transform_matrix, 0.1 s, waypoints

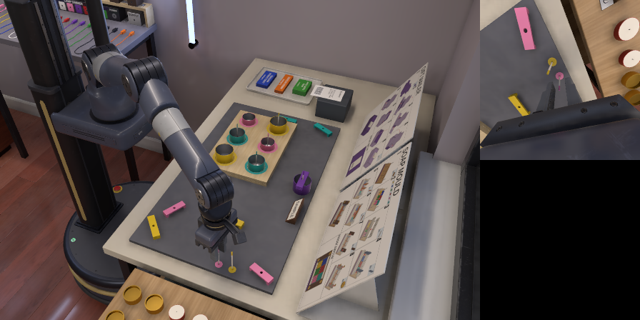R 613 -365 71, 0 0 -100, -18 -98 0, 23. Base. Camera 915 -949 971, -29 69 -67, 92 38 0
matrix: 0.984 -0.177 0.002 0.613 -0.177 -0.984 0.002 -0.365 0.001 -0.002 -1.000 0.071; gripper: 0.023
base: 0.000 0.000 0.000

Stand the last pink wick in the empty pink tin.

matrix: 0.986 -0.166 0.004 0.613 -0.166 -0.986 0.003 -0.365 0.004 -0.004 -1.000 0.072; gripper: 0.000
base: 0.000 -0.001 0.000
